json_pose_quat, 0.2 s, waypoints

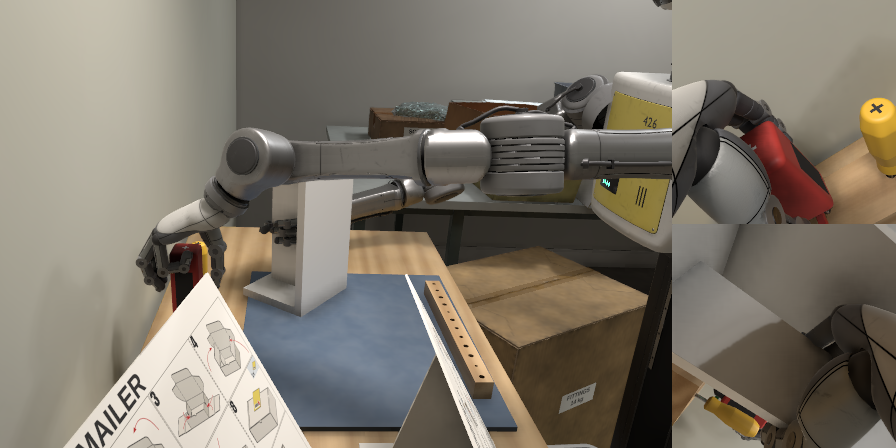R 770 -117 139, 76 65 -3, -65 76 -2, 20, tips 15 25 131, 23 66 131, 6 54 130, -11 64 130. L 907 159 174, -2 -10 -100, -100 9 1, 64, tips 12 -11 134, 25 -91 135, 7 -91 135, -11 -44 71. Base. Camera 805 1023 590, -13 -93 -35, -99 12 6
{"right": {"position": [0.770, -0.117, 0.139], "rotation": [0.655, -0.254, 0.672, 0.235], "gripper": 0.020, "thumb": [0.015, 0.025, 0.131], "index": [0.023, 0.066, 0.131], "middle": [0.006, 0.054, 0.130], "ring": [-0.011, 0.064, 0.130]}, "left": {"position": [0.907, 0.159, 0.174], "rotation": [0.040, 0.675, -0.736, 0.029], "gripper": 0.064, "thumb": [0.012, -0.011, 0.134], "index": [0.025, -0.091, 0.135], "middle": [0.007, -0.091, 0.135], "ring": [-0.011, -0.044, 0.071]}, "base": [0.000, 0.000, 0.000]}

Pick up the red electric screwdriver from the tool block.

{"right": {"position": [0.770, -0.117, 0.135], "rotation": [0.655, -0.252, 0.672, 0.236], "gripper": 0.005, "thumb": [0.009, 0.066, 0.116], "index": [0.023, 0.053, 0.128], "middle": [0.005, 0.046, 0.127], "ring": [-0.011, 0.062, 0.129]}, "left": {"position": [0.908, 0.160, 0.153], "rotation": [0.040, 0.676, -0.736, 0.031], "index": [0.025, -0.090, 0.135], "ring": [-0.011, -0.044, 0.072]}}
